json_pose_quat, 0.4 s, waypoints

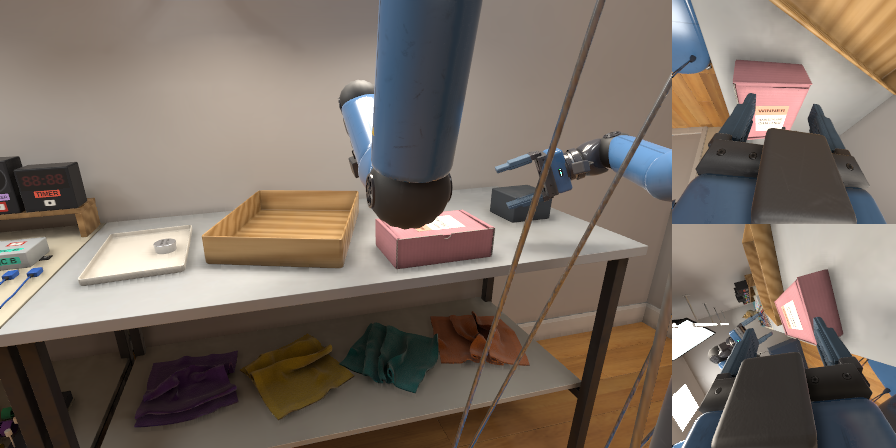R 497 -188 884, 40 84 -38, -16 -34 -93, 80. L 512 112 881, 23 -29 -93, 97 -1 24, 76. Base. Camera -271 395 1121, 92 -21 -34, -23 -97 -3
{"right": {"position": [0.497, -0.188, 0.884], "rotation": [0.545, -0.809, 0.184, -0.124], "gripper": 0.080}, "left": {"position": [0.512, 0.112, 0.881], "rotation": [0.187, 0.711, 0.678, -0.015], "gripper": 0.076}, "base": [0.000, 0.000, 0.000]}

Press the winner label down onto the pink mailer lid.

{"right": {"position": [0.496, -0.187, 0.883], "rotation": [0.545, -0.808, 0.183, -0.124]}, "left": {"position": [0.511, 0.151, 0.889], "rotation": [0.219, 0.710, 0.668, -0.027], "gripper": 0.080}}
